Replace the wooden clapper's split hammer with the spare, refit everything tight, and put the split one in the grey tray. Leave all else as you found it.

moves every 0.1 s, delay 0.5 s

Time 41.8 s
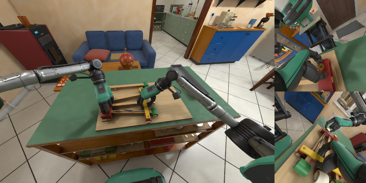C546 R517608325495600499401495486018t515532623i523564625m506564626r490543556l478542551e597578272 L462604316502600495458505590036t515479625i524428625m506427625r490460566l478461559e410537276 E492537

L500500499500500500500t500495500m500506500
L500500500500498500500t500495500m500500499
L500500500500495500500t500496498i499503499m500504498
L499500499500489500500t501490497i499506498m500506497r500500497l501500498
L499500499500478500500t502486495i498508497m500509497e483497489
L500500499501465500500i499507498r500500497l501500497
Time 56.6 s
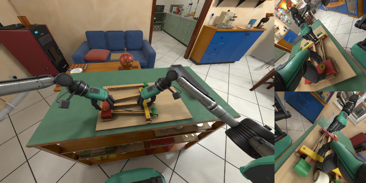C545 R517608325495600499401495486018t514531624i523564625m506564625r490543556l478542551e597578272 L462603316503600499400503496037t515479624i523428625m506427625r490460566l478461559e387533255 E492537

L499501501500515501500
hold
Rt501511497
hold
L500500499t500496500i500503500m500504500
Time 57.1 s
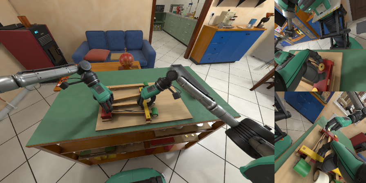C546 R517608325495600499401495486018t514531624i523564625m506564625r490543556l478542551e597578272 L462604316504600496431505572037t515479624i523428625m506427625r490460566l478461559e402537271 E492537

Lt500490500i500508500m500509500
L500501498t500498500i500500501m500501500
Lt501493499i500502500m500502499r500500499l501500499
L500500499500499501500t500498500i500503500m500503500r500499500l501500500
L500499500500496500500t500496500i500506499r500499500e498496499
L500499500500490500500t500502500i500505500m500504500r500500501
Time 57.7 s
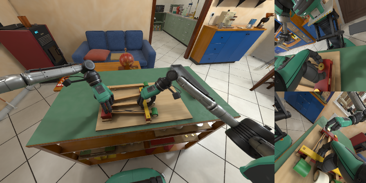C546 R517608325495600499401495486018t514531624i523564625m506564625r490543556l478542551e597578272 L462604316503600496434505575029t515475624i523431625m506431625r490460566l478461559e403537272 E492537

L500499499500480500500t500497500i500501500m500500499
L500500499500469500500t501491498i500502499m500502499r500500498l500500499
L499500499500456500500t501486496i499505498m500505498r500500497l500500497e469495469
L499500499500448500500t502486496i499506498m500506498r500500497
L500499499501444500500m500507498r500500497l501500497e469488460
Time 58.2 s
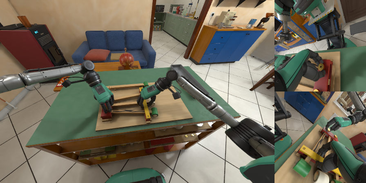C546 R517608325495600499401495486018t514531624i523564625m506564625r490543556l478542551e597578272 L462604316503600496429504570022t515472625i524436625m506435625r490459566l479460559e402536271 E492537

L501499499501447499500m500508497r500500497e476483465
L501499499501456499500i499506498r500500497l500500498
L501499500500466499500r500500497l500500498e492481485
L501499500500470500500l500500498
L501498500500471500500t502487496r500499497l500499498e501477497
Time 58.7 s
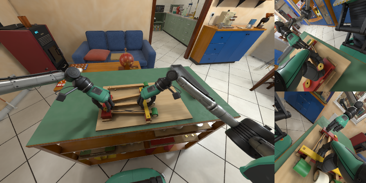C546 R517608325495600499401495486018t514531624i523564625m506564625r490543556l478542551e597578272 L462605316503600499400503498019t515469624i524437625m506435625r490460563l479460556e388534255 E492537

L501498499500472500500t501489497i499505499m499506498l500499498
L501499499500472500500t502487496m499507498
L501499500500472500500r499499499l500499499
L501499500500467500500t502486496i499507498m500509497
L501499500500458500500r499499499e507511514
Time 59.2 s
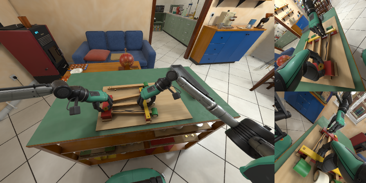C546 R517608325495600499401495486018t514531624i523564625m506564625r490543556l478542551e597578272 L462605315503600501422503438019t515470624i524437625m507435625r491460559l479460553e384524248 E492537

L501499501500451501500
L501499501500446501500
L500499501500444501500e533505543
L500499501500443501500
L500499501500443501500
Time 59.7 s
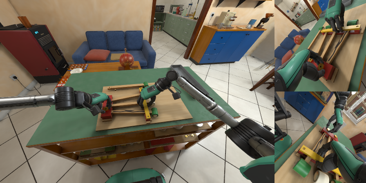C546 R517608325495600499401495486018t514531624i523564625m506564625r490543556l478542551e597578272 L463605315502600502478503402018t515470624i524437625m507435625r490458556l478459551e385526250 E492537

L500499501499443501500e542515534
L500499500498443501500e544505530
L500500500498443501500e545489526
L500499499498446502500e541480520
L500499499499457501500e532480513
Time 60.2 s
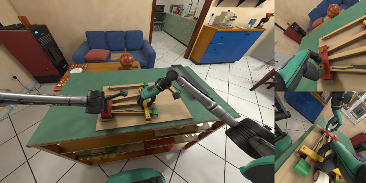C546 R517608325495600499401495486018t514531624i523564625m506564625r490543556l478542551e597578272 L462604316499600503563503422018t514470624i524438625m507436625r490458556l478458551e401531270 E492537

L500498499499470500500e521485507
L500497499499485500500
L501497499499495500500e506492501
Lt502488497i499504499m499506498r500499499
L500499500t502490497i499503499m499505498
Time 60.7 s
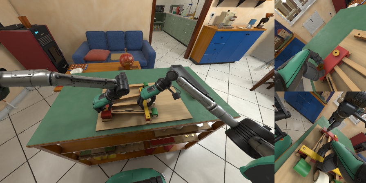C546 R517608325495600499401495486018t515532624i523564625m506564625r490543556l478542551e597578272 L462605316496600500600504505018t515470624i524438625m507436625r490458556l478458551e421526281 E492537

L500499500
Lr500499500
Lt500490497
hold
hold
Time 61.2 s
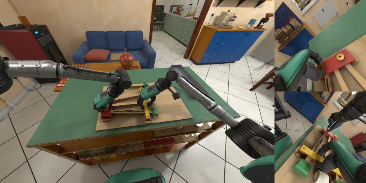C546 R517608325495600499401495486018t514532624i523564625m506564625r490543556l478542551e597578272 L462604316496600499598504519019t516470624i524437625m506436625r490458556l478458551e424523282 E492537

hold
L499492499500503500500
L498486499500508500500t500491498e496482495
L492484499500522500500t500492498m500504498e490472490
L485486497500537500500i500503499
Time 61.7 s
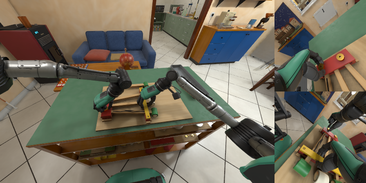C546 R517608325495600499401495486018t514532624i523564625m506564625r490543556l478542551e597578272 L462604316496600499598504519019t516470624i524437625m506436625r490457556l478458551e424523282 E492537

L480490496500549501500
L478493496500555501500t500490498m500505499
L477496496500558500500t500489497i499504499
L476498496501559500500m500506498e442495444
L476500496501560500500e443502433
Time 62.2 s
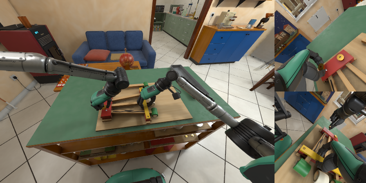C546 R517608325495600499401495486018t515532624i523564625m506564625r490543556l478542551e597578272 L458598316496600500598504479019t515470624i524437625m506436625r490457556l478458551e418514278 E492537

L477501496500558500500i499505499e447514427
L480506496500550500500e461520437
Rt502511497 L483511497500541499500e474524452
L485516499500537499500e482527465
L485524500500533499500e490525481
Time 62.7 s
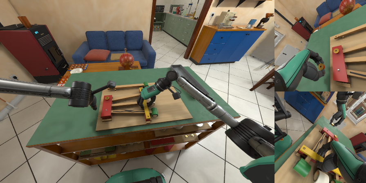C546 R517608325495600499401495486018t514532624i523564625m506564625r490543556l478542551e597578272 L447597314498600503539504408019t515470624i524437625m506435625r490457556l478458551e391510253 E492537

L486534500499530499500e496518497
L488534500499523499500e499511505
L491528501500517499500e501509509
L495520501500510500500e501509506
L497515500e501508504
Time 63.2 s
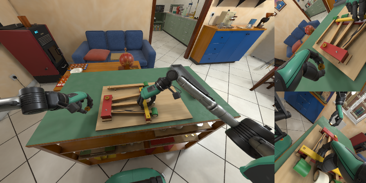C546 R517608325495600499401495486018t515532624i523564625m506564625r490543556l478542551e597578272 L438606312501600502459502409019t515470624i524437625m506436625r490457556l478458551e378521230 E492537

L499508500500501500500t499492498i500503499m500505498e500504502
Lt499493498m500504498e500501500
hold
Lt500492498m500505498
Lt501495499i499502500m500505499
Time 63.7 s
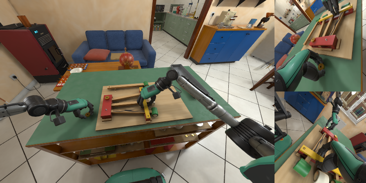C546 R517607325495600499401495486018t515532624i523564625m506564625r490543556l478542551e597578272 L435617312502600501440502420019t515470624i524437625m506436625r490457556l478458551e378526233 E492537

Lt500498500i500501500m500502500
Lt500501500i500500499m500499500
Li500499500e499503498
Lt500502500i500498500m500498499
Lt500503500i500498500m500498500
